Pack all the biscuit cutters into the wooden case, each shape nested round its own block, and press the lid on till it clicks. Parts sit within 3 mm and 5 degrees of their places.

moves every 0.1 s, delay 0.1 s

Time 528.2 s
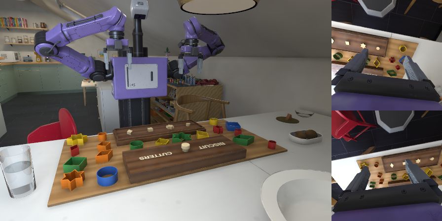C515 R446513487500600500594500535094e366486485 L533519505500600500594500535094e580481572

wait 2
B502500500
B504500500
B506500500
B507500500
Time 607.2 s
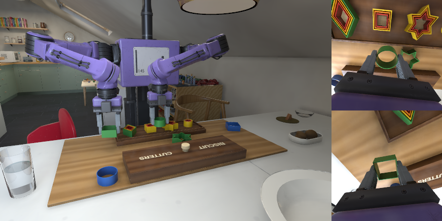C515 R453566425499600499599501513052e378488454 L499566450500600499595500530052e566484493

R544500555501493499500e525499484 L548501545501484500500
R544500554501492499500e530497482 L547501545501485500500
R544500554501492499500e536497481 L547501545501485500500
R544500554500492500500e541498480 L547501545501485500500
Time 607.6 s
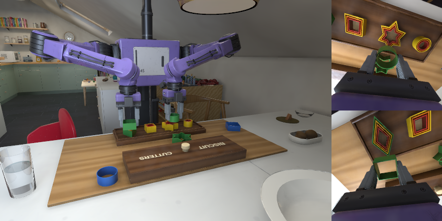C515 R466566442500600500598500521052e385487450 L512566464500600499589501545052e580483502

R542502552500493500500e545501481 L544502542501485500500
R538503547500492500500 L539505537501485499500
R529508536501492499500 L529510528501485499500
R519513524501493499500 L519513518501485499500
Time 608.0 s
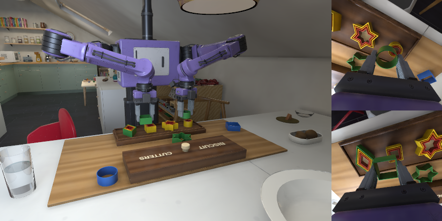C515 R481567460499600499595501531052e403487443 L528567478500600499579501561052e595483519

R509512512501495499500 L509511510
L503506504
L501503501500498500500
hold
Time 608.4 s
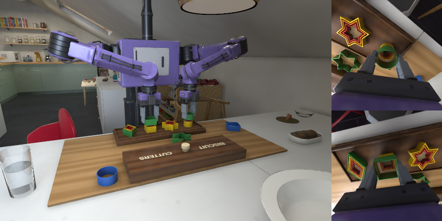C515 R483570463500600500594500535052e406489442 L530570481500600500573500568052e597484521

hold
hold
R501503500 L500503500
R502506500 L499507500
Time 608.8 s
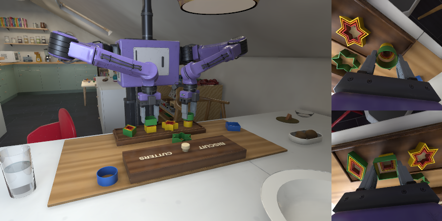C515 R483570464500600500594500535052e406489442 L530570481500600500573500569052e597485521

R502513500 L499513500
R501518500 L499518500
R500520499 L500520500
R500519499 L500519500
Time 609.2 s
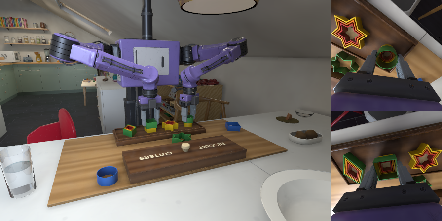C515 R484574464500600500594500535052e408491441 L530575481500600500573500569052e597486520

R500513500 L500513501
R500507501500500500511 L500507501500500500511
hold
R500498500 L500497500
